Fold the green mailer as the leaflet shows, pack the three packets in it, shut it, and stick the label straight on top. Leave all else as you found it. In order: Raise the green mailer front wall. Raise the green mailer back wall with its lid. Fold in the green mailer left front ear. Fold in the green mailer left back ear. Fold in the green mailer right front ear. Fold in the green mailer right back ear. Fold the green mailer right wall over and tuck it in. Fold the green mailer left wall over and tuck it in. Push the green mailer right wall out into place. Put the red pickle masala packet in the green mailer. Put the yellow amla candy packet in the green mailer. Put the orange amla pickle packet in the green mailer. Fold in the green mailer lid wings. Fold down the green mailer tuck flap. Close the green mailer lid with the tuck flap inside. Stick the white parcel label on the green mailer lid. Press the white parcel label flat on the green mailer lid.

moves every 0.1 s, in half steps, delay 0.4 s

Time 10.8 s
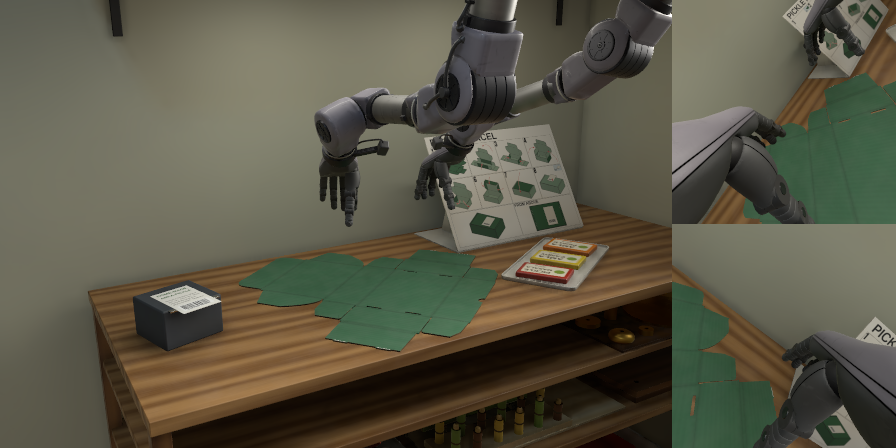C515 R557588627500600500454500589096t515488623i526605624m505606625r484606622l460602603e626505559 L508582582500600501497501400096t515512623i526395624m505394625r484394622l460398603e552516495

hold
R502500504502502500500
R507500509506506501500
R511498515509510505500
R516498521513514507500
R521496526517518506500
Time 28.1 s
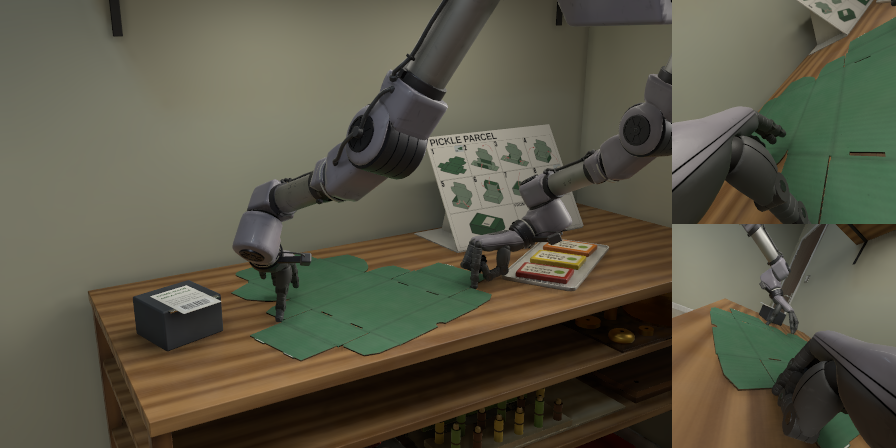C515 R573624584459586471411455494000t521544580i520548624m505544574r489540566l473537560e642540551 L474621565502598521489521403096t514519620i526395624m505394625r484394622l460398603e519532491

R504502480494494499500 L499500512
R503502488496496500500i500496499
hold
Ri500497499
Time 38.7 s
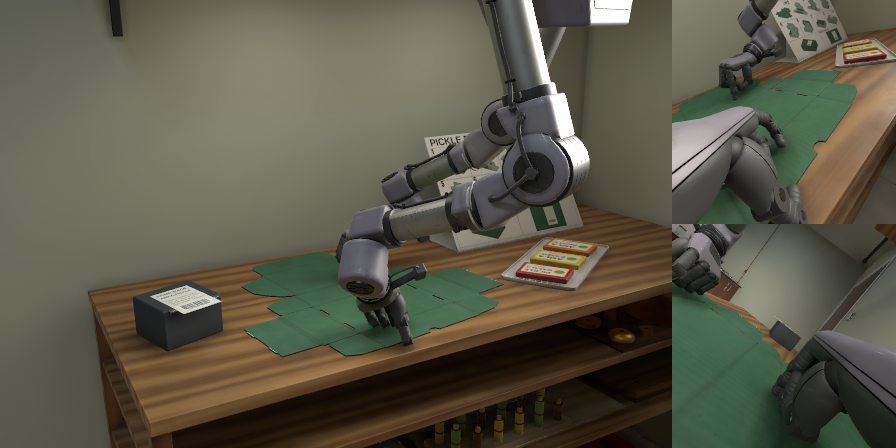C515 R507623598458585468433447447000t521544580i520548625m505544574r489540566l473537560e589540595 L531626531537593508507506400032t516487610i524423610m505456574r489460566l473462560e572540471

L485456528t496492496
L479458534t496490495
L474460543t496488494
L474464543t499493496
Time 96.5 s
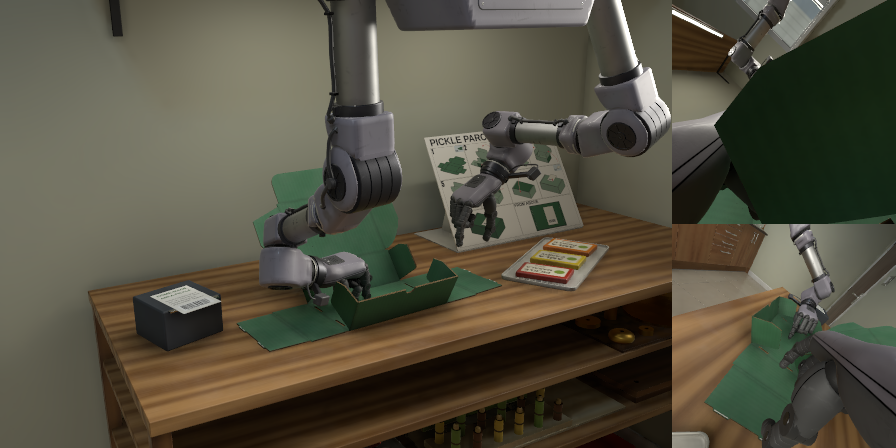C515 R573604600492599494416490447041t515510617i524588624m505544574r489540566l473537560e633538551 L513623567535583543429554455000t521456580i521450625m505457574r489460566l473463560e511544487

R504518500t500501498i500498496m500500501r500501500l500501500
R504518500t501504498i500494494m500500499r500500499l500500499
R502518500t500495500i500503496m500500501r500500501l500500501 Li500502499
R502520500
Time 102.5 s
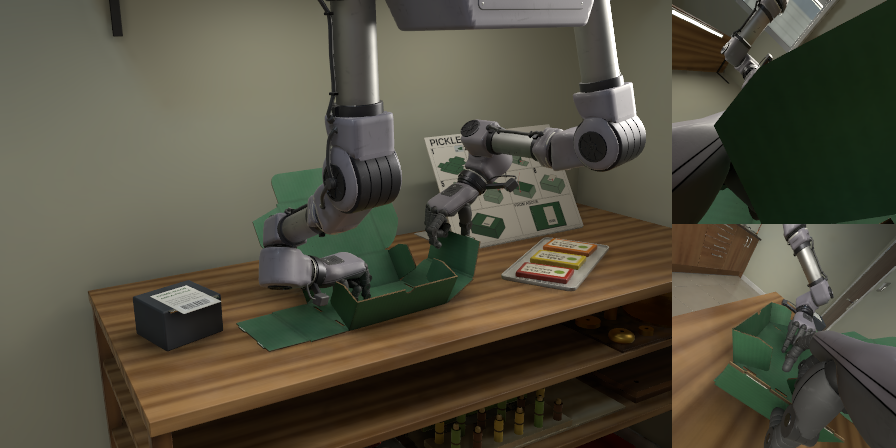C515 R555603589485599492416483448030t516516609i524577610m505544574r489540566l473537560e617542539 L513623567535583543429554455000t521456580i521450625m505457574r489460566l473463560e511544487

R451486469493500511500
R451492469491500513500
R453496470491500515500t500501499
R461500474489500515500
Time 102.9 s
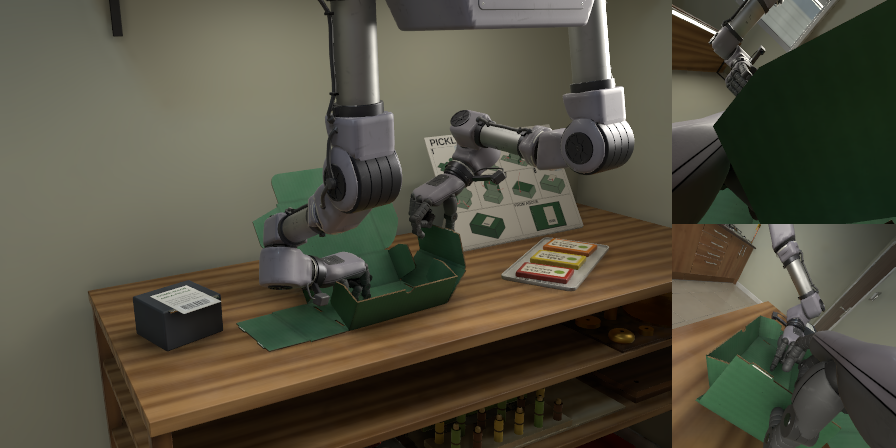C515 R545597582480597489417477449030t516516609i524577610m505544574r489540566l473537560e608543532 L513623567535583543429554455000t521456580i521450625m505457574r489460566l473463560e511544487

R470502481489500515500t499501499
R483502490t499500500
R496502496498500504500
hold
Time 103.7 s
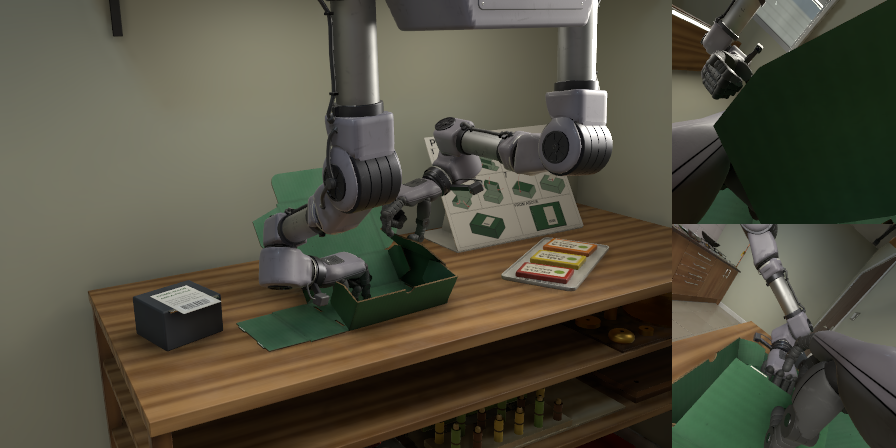C515 R531595574466591479422460452029t515516608i524577610m505544574r489540566l473537560e601543529 L513623567535583543429554455000t521456580i521450625m505457574r489460566l473463560e511544487

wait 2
R517488508498500504500
R534476519495500507500
R545470526
R549470527498500504500
R553474529500500502500
R557476531500500498500
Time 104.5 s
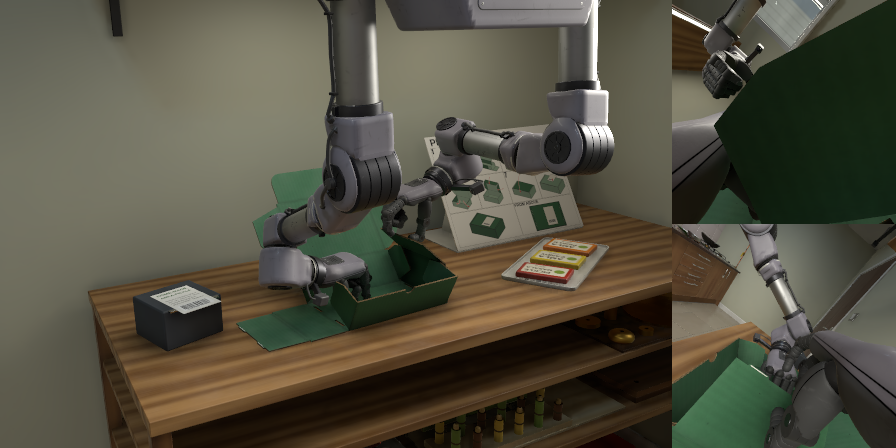C515 R533593575464591478423458452030t515516609i524577610m505544574r489540566l473537560e606543532 L513623567535583543429554455000t521456580i521449626m505457574r489460566l473463560e511544487

R549480527
R538484522502500498500 L502510496
R523492514 L502490496
R515498509 L499468494
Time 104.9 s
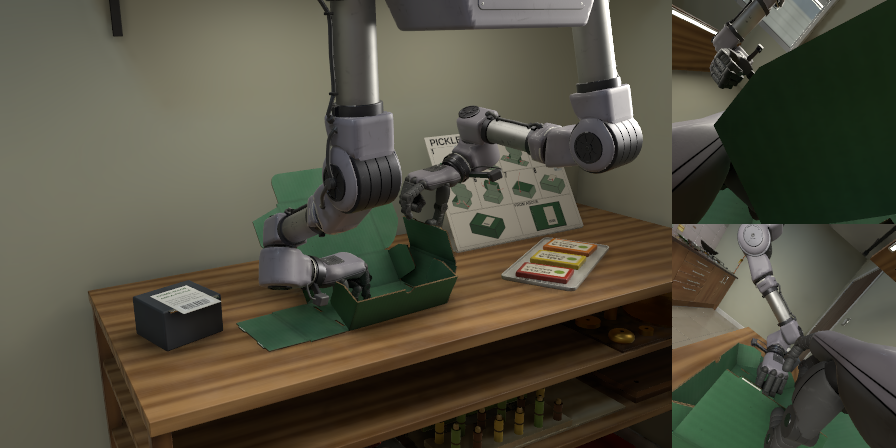C515 R543587581463590477424456452030t515515609i524577610m505544574r489540566l473537560e622541541 L513623567535583543429554455000t521456580i521450625m505457574r489460566l473463560e511544487

R511502505 L495452494494494497500i500499500
R509502505500500498500 L487448493487488493500
R509502505 L481444488481484492500i500498501
R509502505 L474442482477480490500i500498501
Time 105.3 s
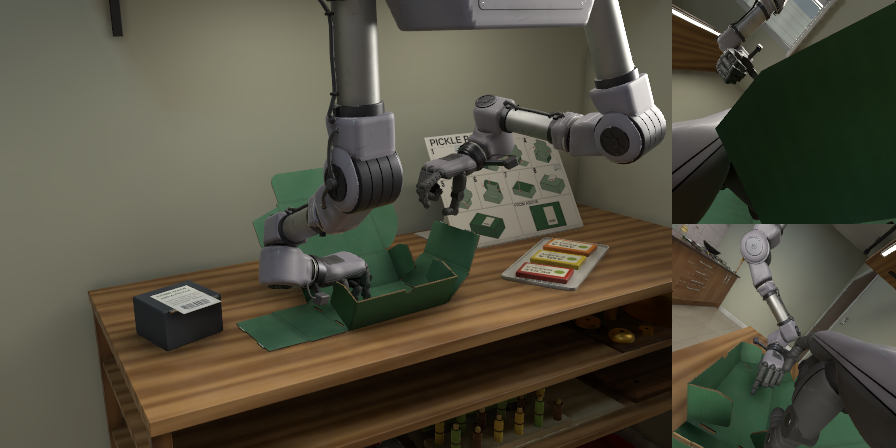C515 R551584586464591478423458452030t515515609i524577610m505544574r489540566l473537560e630539546 L513622566535584542428553454000t521456580i520453624m505457574r489460566l473463560e513544484

R511502505 L472440481475476486500
R511500505502500500500 L470444481475476486500i500501500
R511500507 L472454483476476482500i500501500
R511502507500500498500 L476470484482478480500
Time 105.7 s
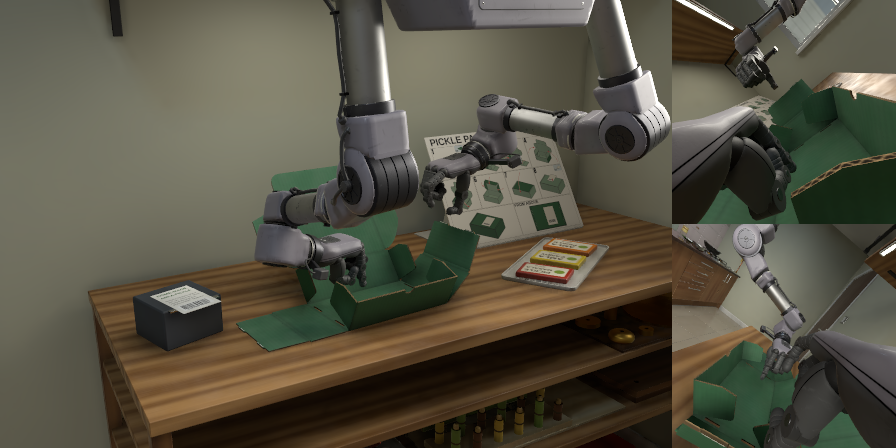C515 R553584587465591478423458452030t515515609i524577610m505544574r489540566l473537560e632538547 L510610564535586536436550442000t521456580i520453624m505457574r489460566l473463560e517543476

R511502507 L481482486486478477500
R511500507 L483486490488476475500
R513500507502500500500 L485490489489474473500
R513500509 L485492487490474475500
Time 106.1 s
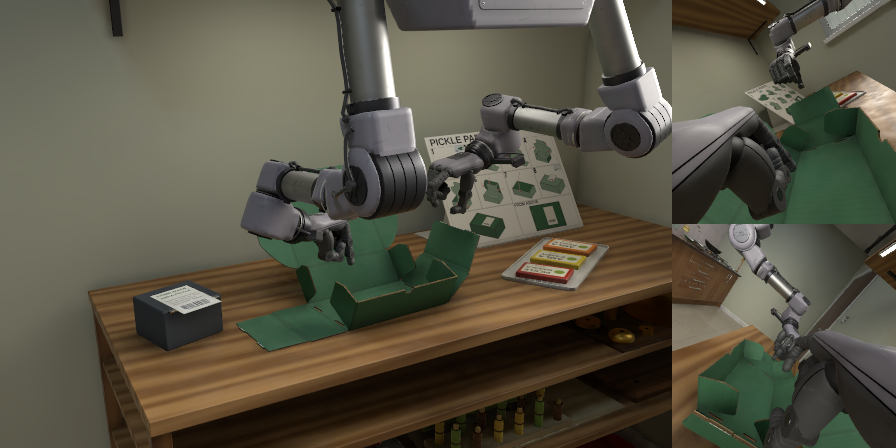C515 R555584588465591478423459452030t515515609i524577610m505544574r489540566l473537560e635537549 L504599560540588527454545424000t521456580i520453624m505457574r489460566l473463560e516542468

R513502507502500498500 L485492487490476475500
R513502507 L485492487490476475500
R513500507 L483492488490476475500
R513500507 L485494487489476473500
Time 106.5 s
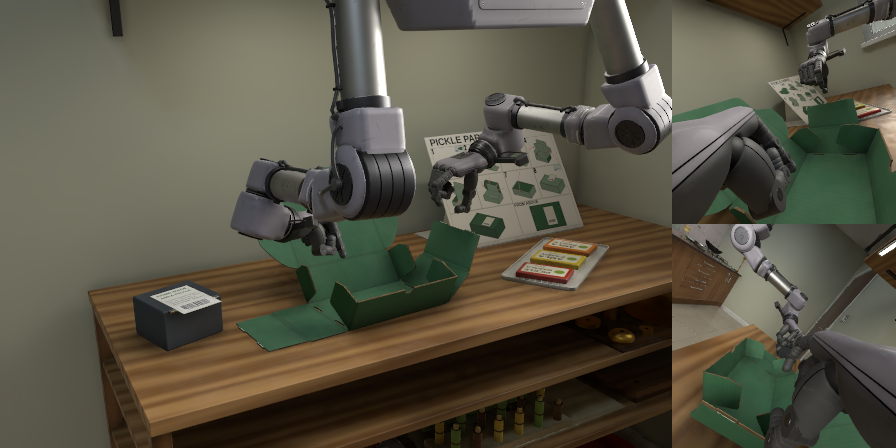C515 R558584590466592479422460452030t515515609i524577610m505544574r489540566l473537560e638535551 L501595557551581528477544413000t521456580i520454624m505457574r489460566l473463560e512541461

R511500507500500498500 L485494487490476475500
R509500507 L483492488490476475500
R507500505 L485492485490476475500
R506502503 L485494485490474475500
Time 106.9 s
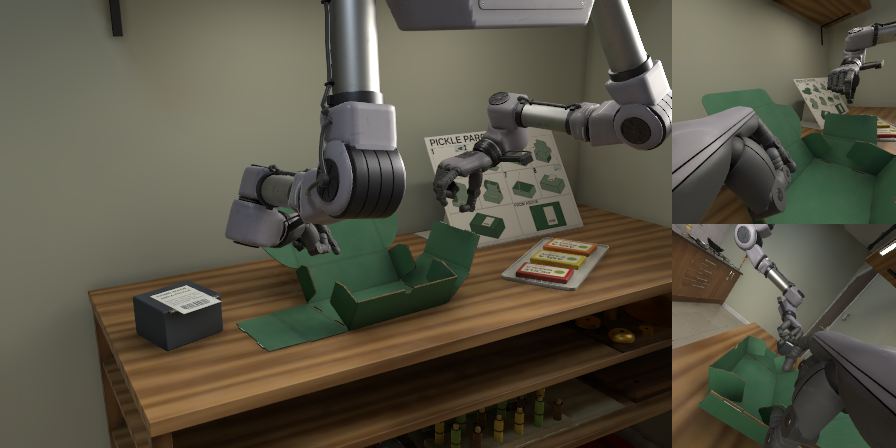C515 R560585592467592479422461451030t515515609i524577610m505544574r489540566l473537560e641534553 L498593554561573532502539408000t521456580i520454624m505457574r489460566l473463560e508539454

R508502503502500500500 L485494487490474475500
R509500505 L485492487490476475500
R507500505 L487492487490478477500
R506500503 L489494489490480479500
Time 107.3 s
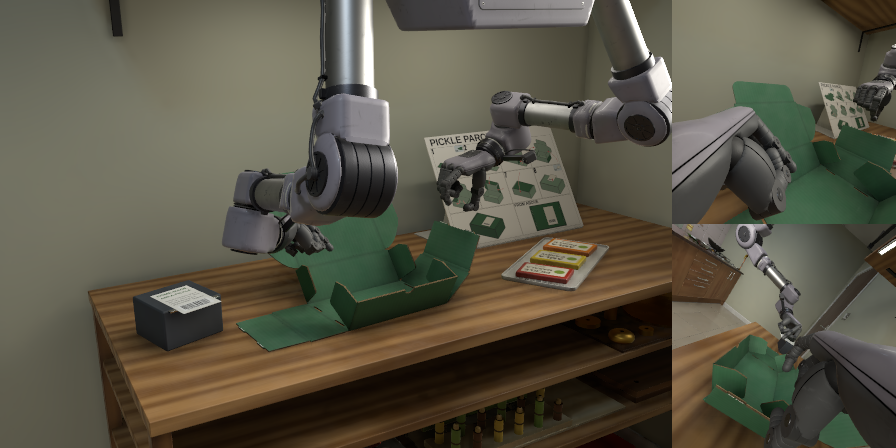C515 R562585593467592479422461451030t515515609i524577610m505544574r489540566l473537560e642533555 L494591552568563538525529408000t521456580i520454624m505457574r489460566l473463560e506536448

R506500503500500498500 L491496491492484483500
R506500503 L493496495495488488500
R504500504 L496498498
hold
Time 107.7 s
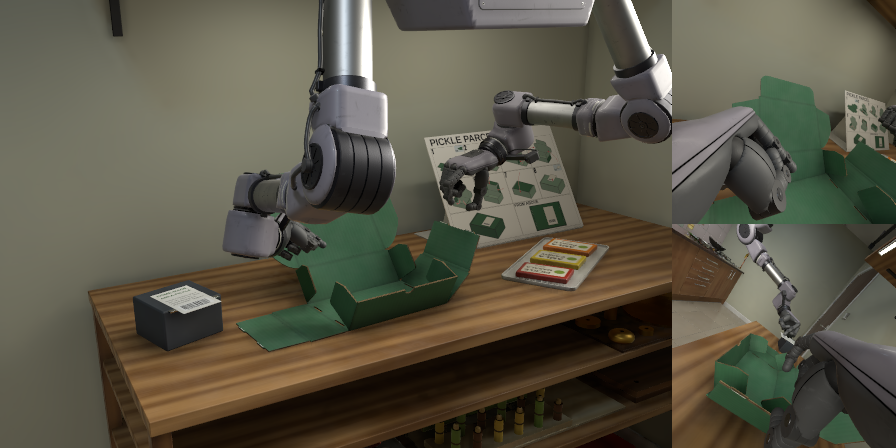C515 R564585594467592480422462451030t515515609i524577610m505544574r489540566l473537560e644532556 L492589549571554546545515412000t521456580i520454624m505457574r489460566l473463560e506533442

hold
hold
hold
hold
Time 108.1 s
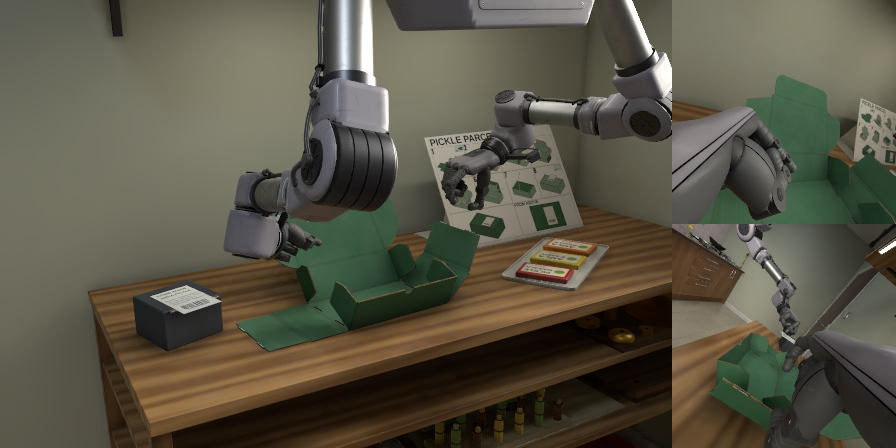C515 R565585595468593480421462451030t515515609i524577610m505544574r489540566l473537560e645531556 L490588548571550549552509415000t521456580i520454624m505457574r489460566l473463560e506532441

R498500500 L502500500
L502500502
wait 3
Rt500500501i500501502
Rt500496507i500507509
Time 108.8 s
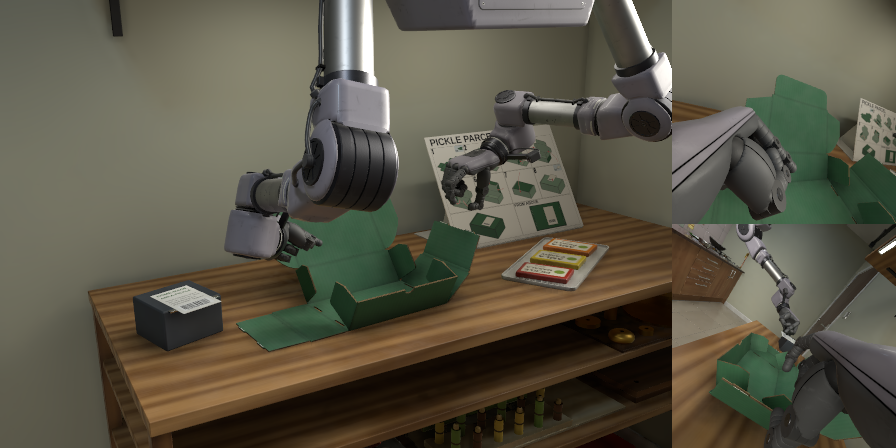C515 R565585595468593480421462451030t515515609i524577610m505544574r489540566l473537560e644531556 L491588548571550549552509415000t521456580i520454624m505457574r489460566l473463560e506532441

Rt500487514i501517515
Rt500477513i502522512
Rt500478507i501516505
Rt500486500i501509499
Rt500494499
hold
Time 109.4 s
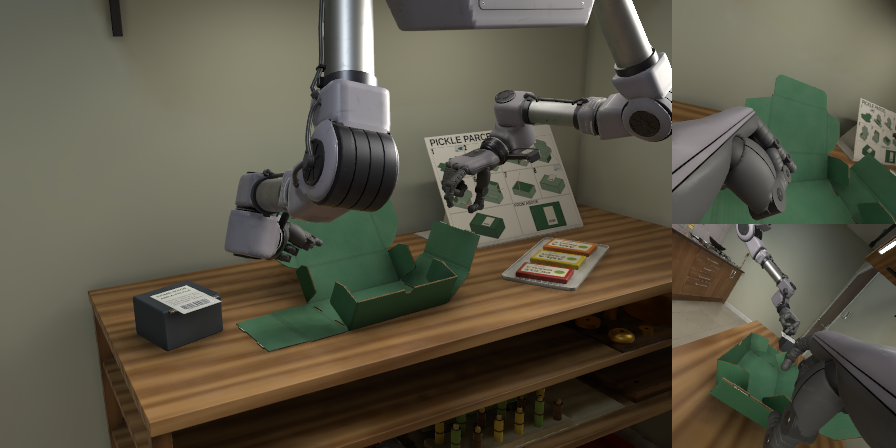C515 R565585595468593480421462451046t515507620i525591624m505544574r489540566l473537560e644531556 L491588548571550549552509415000t521456580i520454624m505457574r489460566l473463560e506532441

hold
hold
hold
hold
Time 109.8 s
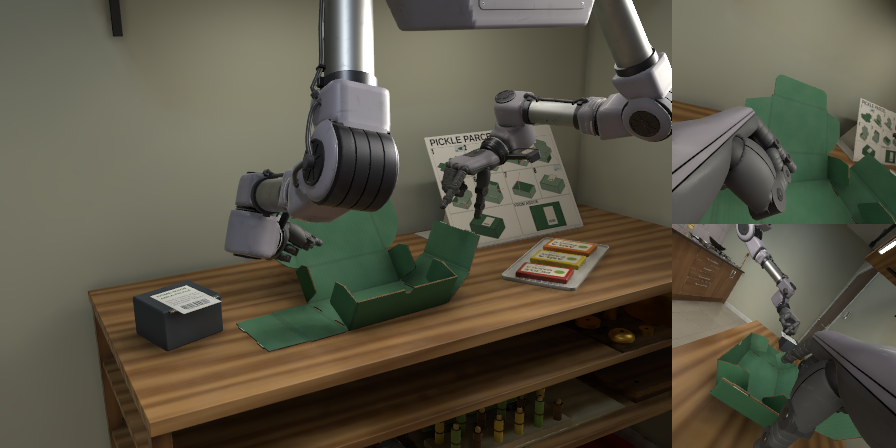C515 R565585595468593480421462451069t515488623i525600626m505544574r489540566l473537560e644531556 L491588548571550549552509415000t521456580i520454624m505457574r489460566l473463560e506532441

hold
Lt500500501i500497501
Lt499500511i501485504
Lt497513534i503465505
Lt495540542i504454502
Lt495551530i504457498
Lt497541510i503470495
Lt499522498
Lt500509498
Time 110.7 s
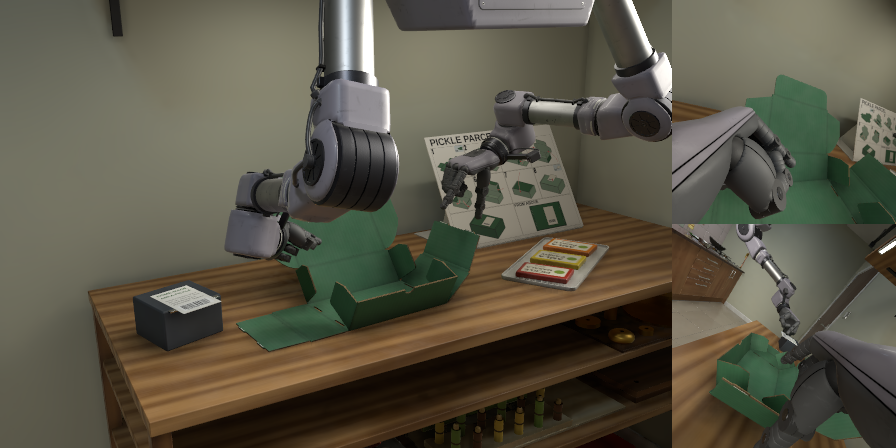C515 R565585595468593480421462451069t515488623i525600626m505544574r489540566l473537560e644531556 L491588548571550549552509415001t519461604i522433629m505457574r489460566l473463560e506532441

hold
hold
hold
hold
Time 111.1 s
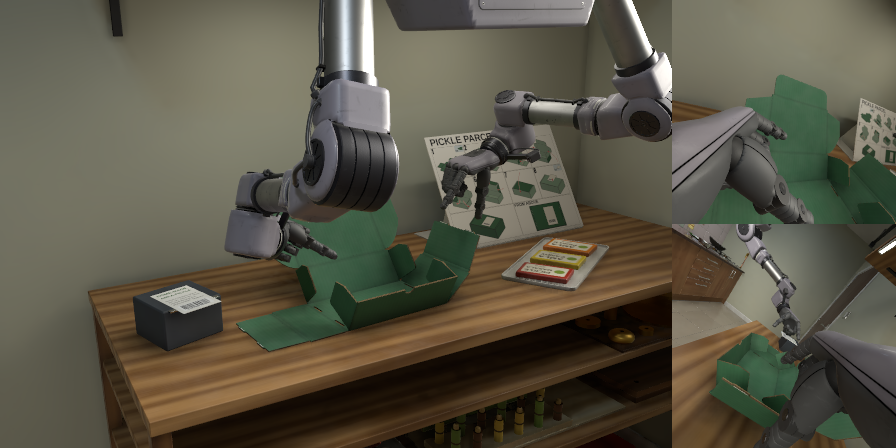C515 R565585595468593480421462451069t515488623i525600626m505544574r489540566l473537560e644531556 L491588548571550549552509415068t515510624i526397625m505457574r489460566l473463560e506532441

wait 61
R527506509502500498500t500506502i500501500 L501510508497498488500
R554510519t500510502i500498500 L500520518496498476500
R564510522504500496500t500512501i499494499 L501526528495498470500
R552510517t500512500i499491499 L499530530493496467500
R529506507t500509499i499491499 L497534528493496465500
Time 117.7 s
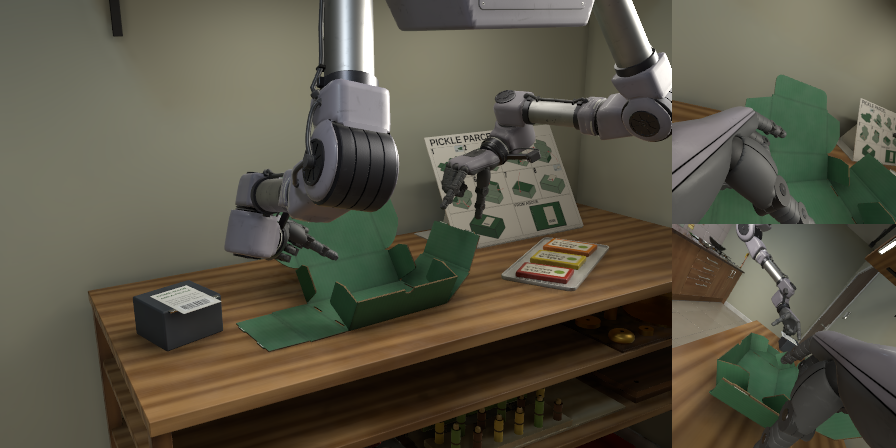C515 R566585595469593480421463451068t515489623i525600626m505544574r489540566l473537560e646530557 L490589549573548549553506415071t515512623i526396625m505457574r489460566l473463560e506533442

R510502503t500509500i499491500 L499534526493496467500
Rt500510500i499490500 L500536516496498478500
Rt500511500i499489500 L502538504497500488500
Rt500504500i499493500 L506536497497500494500
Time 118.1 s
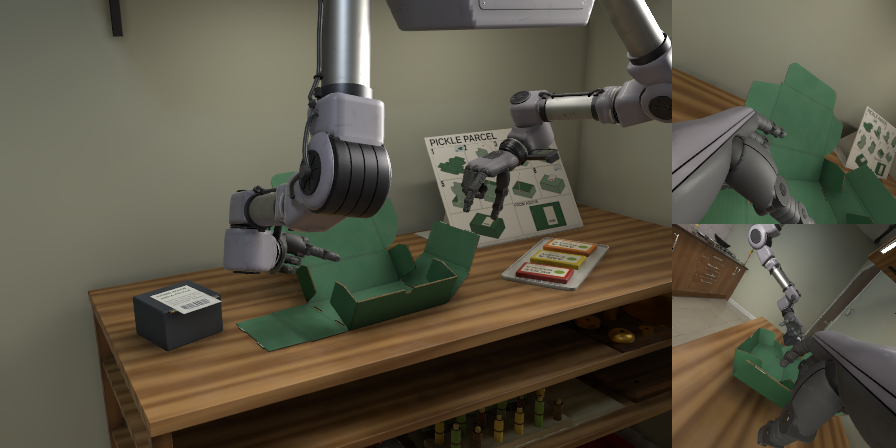C515 R577587599470594482420465450048t515504624i525591625m505544574r489540566l473537560e654523562 L491595555581531549555490417071t515512623i526396625m505457574r489460566l473463560e504538452

Rt500507499i499492499m500500499r500500499l500500499 L505526493498500498500
Rt500497500i500499500m500500501r500499500l500501500 L507514487
Rt500499500i500498500m500500501l500501500 L508506483
Rt500502501i500499501m500500501r500500501l500500501 L510504481
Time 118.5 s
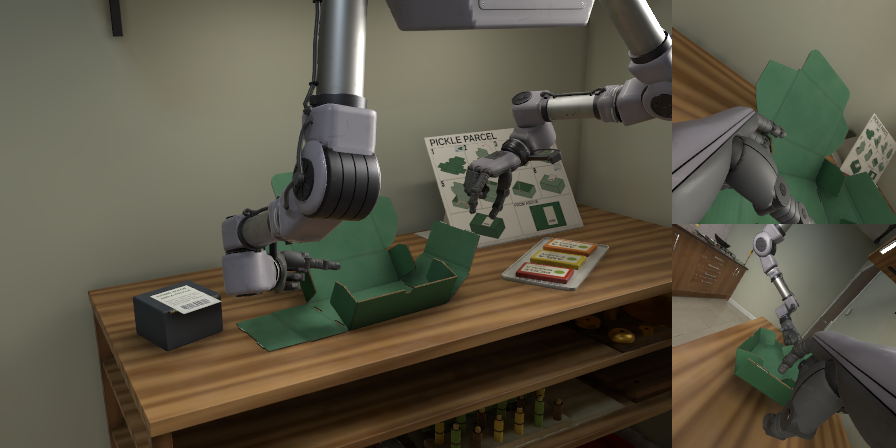C515 R577587599470594482420465450031t515515624i523578625m505544574r489540566l473537560e654523562 L492603557584522549553481418071t515512623i526396625m505457574r489460566l473463560e502540459

Rt501513498i499488498m500500498r500501499l500500499 L510504481500500502500
Rt500501500i500499500m500500499r500501500l500499500 L510506481502500502500
Rt500502500i500499500 L510508481504500502500
Rt499496501i500506501 L510510483506500503500
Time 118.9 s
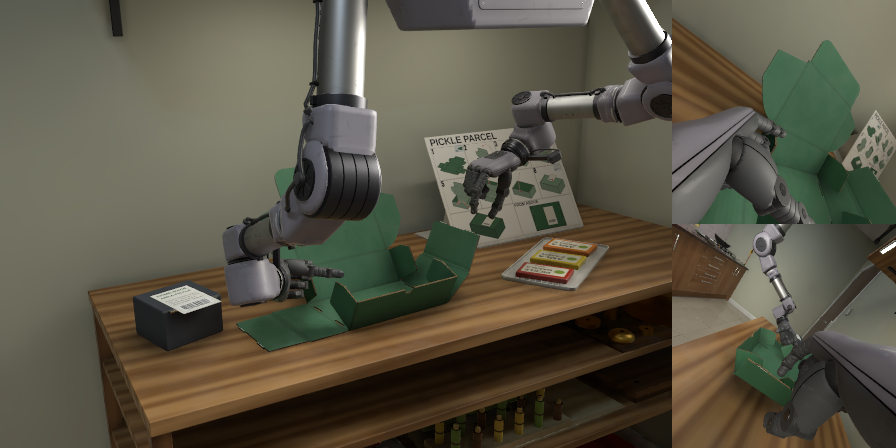C515 R577587599470594482420465450030t515515624i523575625m505544575r489540566l473538560e654523562 L493604554584522550553481418071t515512623i526396625m505457574r489460566l473463560e503540458

Rt500499500 L510510483507500505500
hold
hold
Lt496500500
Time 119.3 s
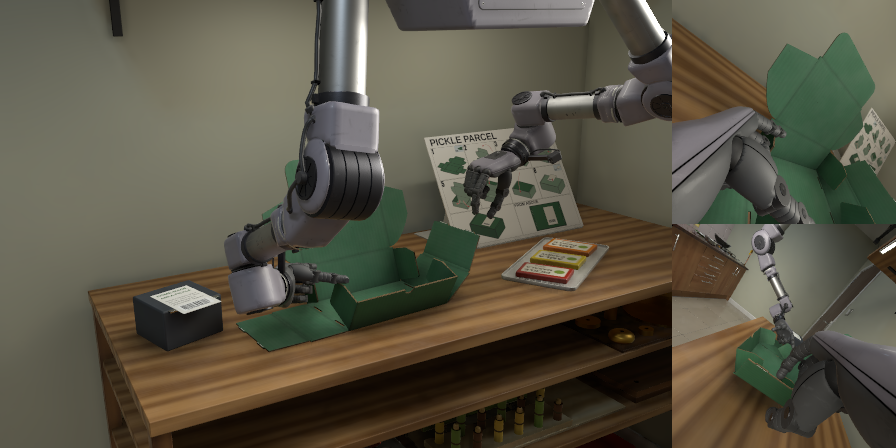C515 R577587599470594482420465450023t515520624i523572625m505543574r489541566l473537560e654523562 L495606551583522550554485417071t515512623i526395625m505457574r489460566l473463560e503539456

hold
R500504500 Lt497498500i500502500
R498526498 L503506506t497495501i499505501
R495550494500500498500 L503510512502500502500t497491502i499508501
R489558491 L501510510504500502500t497489501i500507499
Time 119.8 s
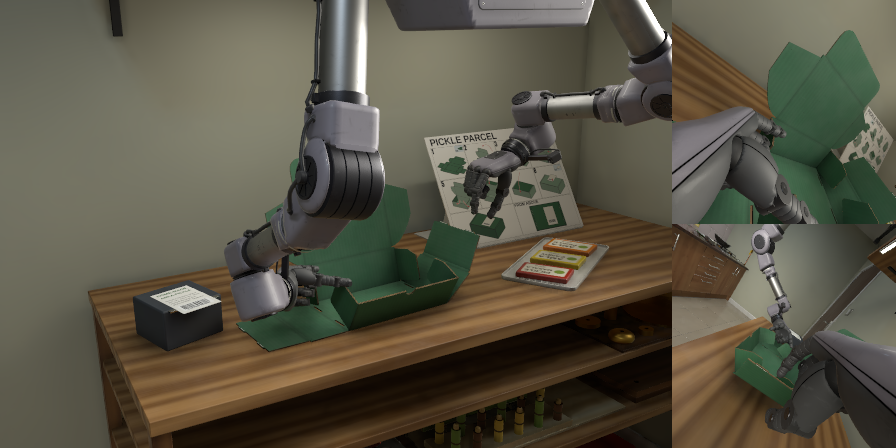C515 R577587599470594482420465450025t515519624i523575625m505543574r489541566l473537560e654523562 L496606549583522551554487417071t518513623i526395625m505457574r489460566l473463560e503539455

R483556488 L500512504504500504500t496488500i500503498
R470536481 L500510502i500500498
R459514476 L500508500i500501499
R457502474 Lt496499498i500504499
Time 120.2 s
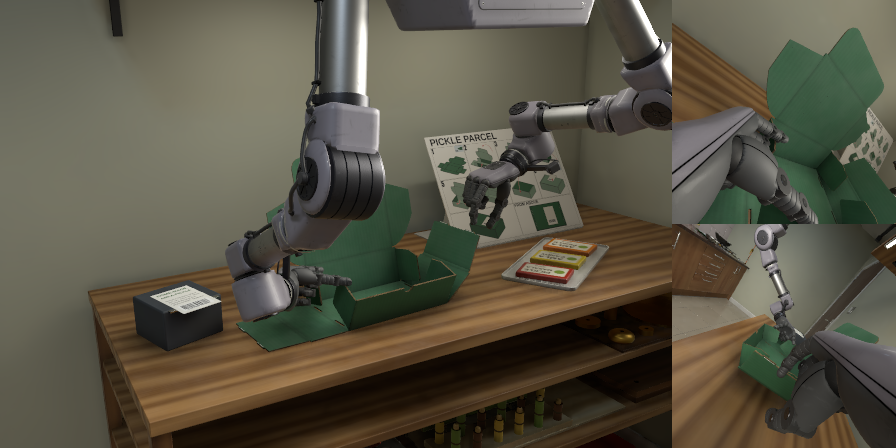C515 R576596598471594482420466450025t515519624i523575625m505543574r489541566l473537560e647529559 L496607551583522551554489417057t519505625i524409628m505457574r489460566l473463560e503540458

R462500478 Lt495497499i499507499
R479500486 Lt496495500i500503500
Lt496496500i500502500
R502500500 Lt496500500i500502500
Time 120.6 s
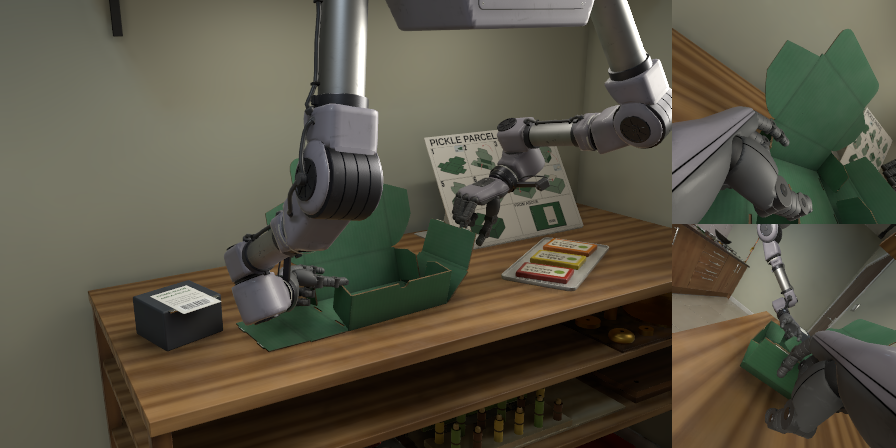C515 R569601593471594482420466450025t515519624i523575625m505543574r489541566l473537560e638535553 L496607552583522552555491417044t519495624i524414626m505457574r489460566l473463560e503540459

L502506498t497498500i500504500m500500498r500500498l500499498
Lm500500497r500500497l500500498
Lt496497500m500500497l500500497
Li500499500m500500498r500499498l500500498
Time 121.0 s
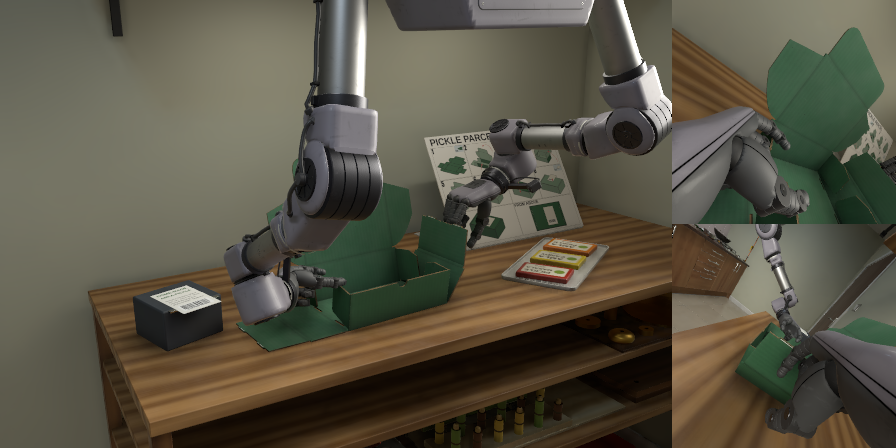C515 R566601591471594482420466450025t515519624i523575625m505543574r489541566l473537560e636537550 L496607552583522552555491417035t519489624i523420626m505457574r489460566l473463560e503540459

Li500498500
hold
Li500497500m500500501r500500501l500500501
Lt497502500
